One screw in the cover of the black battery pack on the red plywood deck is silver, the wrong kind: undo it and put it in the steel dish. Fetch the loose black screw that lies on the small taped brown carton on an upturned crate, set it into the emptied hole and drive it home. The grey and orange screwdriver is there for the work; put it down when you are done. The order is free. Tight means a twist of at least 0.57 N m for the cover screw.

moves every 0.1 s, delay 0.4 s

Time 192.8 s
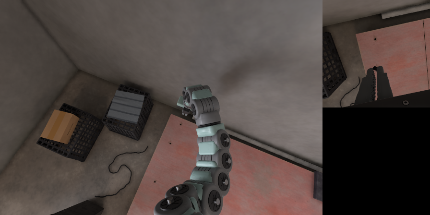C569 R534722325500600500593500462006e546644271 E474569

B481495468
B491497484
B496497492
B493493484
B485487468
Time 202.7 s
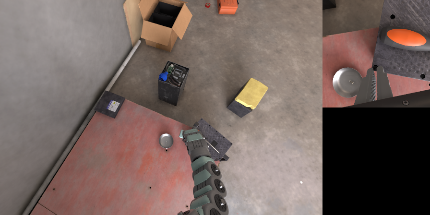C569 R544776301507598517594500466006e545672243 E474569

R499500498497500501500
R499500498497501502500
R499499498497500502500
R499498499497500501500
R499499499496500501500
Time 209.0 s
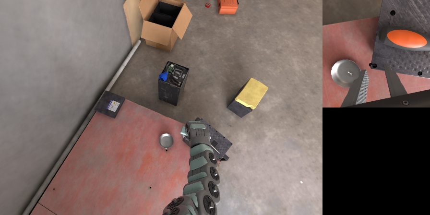C569 R544775300501600500594499467033e542669254 E474569

R498500508500458500500
R500500505500468500500
R499500504500478499500
R499500503500489499500
hold
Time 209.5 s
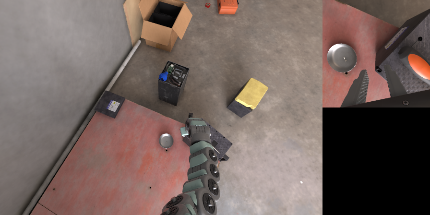C569 R543772304500600500596500529033e541668258 E474569

hold
hold
hold
R500504501500500500489
R501507501
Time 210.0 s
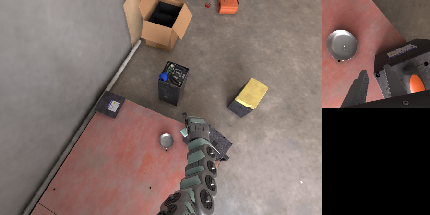C569 R542773306500600500580500560033e540667260 E474569

R500508500
R501507498500500500500
R501506498
R500504499
R499503500
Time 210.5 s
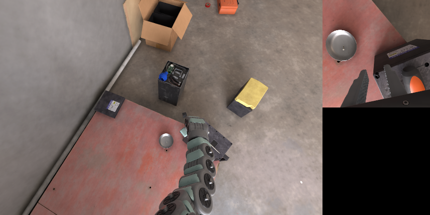C569 R542774307500600500580500560033e538668262 E474569

hold
R500501500
hold
hold
hold
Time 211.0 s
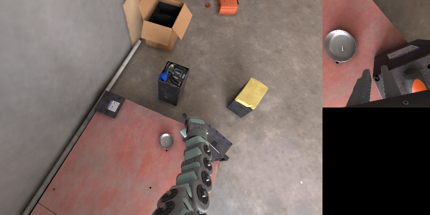C569 R543777306500600500580500561022e536669263 E474569

hold
R500501500500500500497
hold
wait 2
R500500500500500500497
hold
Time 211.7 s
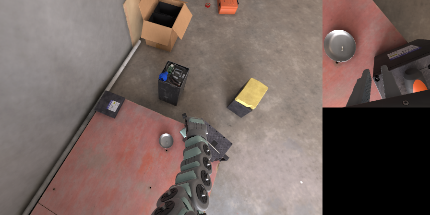C569 R543777306500600500580500561022e536669263 E474569

R500500500500500500497
hold
R500500500500500500497
hold
R500500500500500500497
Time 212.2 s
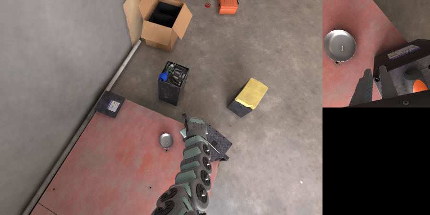C569 R543777306500600500580500561016e536669263 E474569

hold
hold
hold
hold
hold
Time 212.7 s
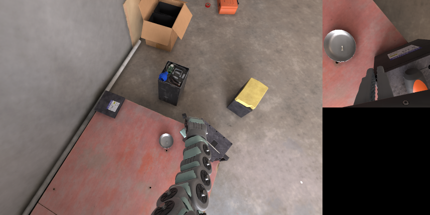C569 R543777306500600500580500561007e536669263 E474569

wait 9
R500499499
R501498499
R501498498
R501498498
R501498498
R502498497
R502499497
R502499497
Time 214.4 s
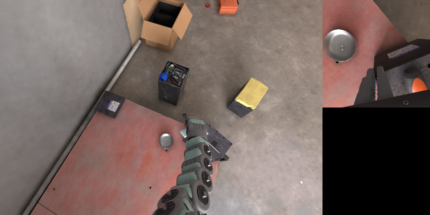C569 R543777306500600500580500560007e537669262 E474569

R502499497
R502499497
R502500497
hold
R501500499
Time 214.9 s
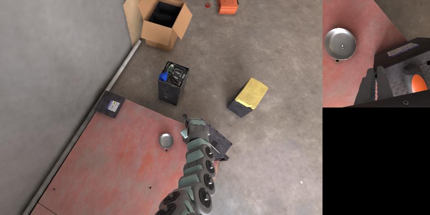C569 R543776305500600500580500561007e539669260 E474569

hold
hold
hold
R500500501
R499500501
